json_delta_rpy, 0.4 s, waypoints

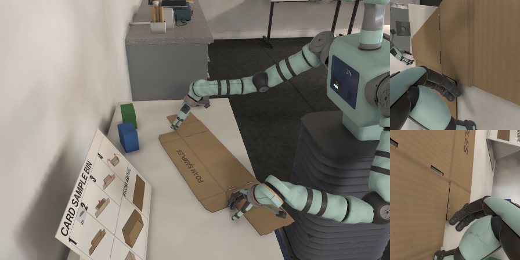R 694 -304 754, 41 -32 -85, 48 87 -10, 42, tips 13 12 104, 19 67 105, 4 67 105. L 524 252 747, 59 7 -80, 2 99 10, 41, tips 13 -12 104, 18 -64 106, 3 -67 105. Base. Camera 695 955 1511, -6 -84 -53, -100 7 -1

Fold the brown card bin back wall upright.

{"right": {"position": {"x": -2.4, "y": -5.8, "z": -10.0}, "rotation": {"roll": -0.6, "pitch": 0.0, "yaw": 0.1}, "grip": 0.54, "thumb": {"thumb_x": -0.2, "thumb_y": 0.0, "thumb_z": -0.2}, "index": {"index_x": -1.1, "index_y": -0.7, "index_z": 0.0}, "middle": {"middle_x": 0.0, "middle_y": -1.1, "middle_z": -0.1}}, "left": {"position": {"x": -4.7, "y": -9.7, "z": -2.0}, "rotation": {"roll": 0.1, "pitch": 0.0, "yaw": -0.1}, "grip": 0.53, "thumb": {"thumb_x": -0.5, "thumb_y": 0.5, "thumb_z": -0.4}, "index": {"index_x": 0.1, "index_y": -4.1, "index_z": 0.0}, "middle": {"middle_x": 0.0, "middle_y": -0.1, "middle_z": 0.0}}, "base": {"forward": -0.4, "left": 0.6, "turn_left": 0.0}}
